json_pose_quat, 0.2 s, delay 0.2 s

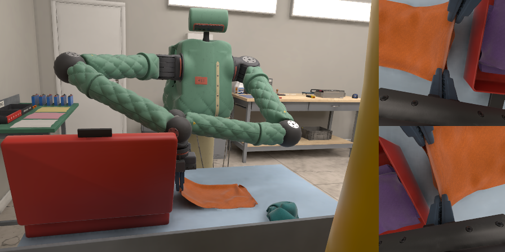R 730 -263 74, -5 6 -100, 11 99 5, 3. L 619 -252 74, 23 3 -97, -11 -99 -5, 3. Base. Camera 1623 -450 504, -95 23 -22, 22 97 4
{"right": {"position": [0.730, -0.263, 0.074], "rotation": [0.024, -0.053, -0.998, -0.028], "gripper": 0.003}, "left": {"position": [0.619, -0.252, 0.074], "rotation": [0.020, -0.992, 0.056, -0.114], "gripper": 0.003}, "base": [0.000, 0.000, 0.000]}

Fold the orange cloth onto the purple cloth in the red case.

{"right": {"position": [0.741, -0.279, 0.103], "rotation": [-0.003, -0.040, -0.999, -0.024], "gripper": 0.001}, "left": {"position": [0.630, -0.270, 0.103], "rotation": [0.020, -0.990, 0.045, -0.134], "gripper": 0.001}, "base": [0.000, 0.000, 0.001]}
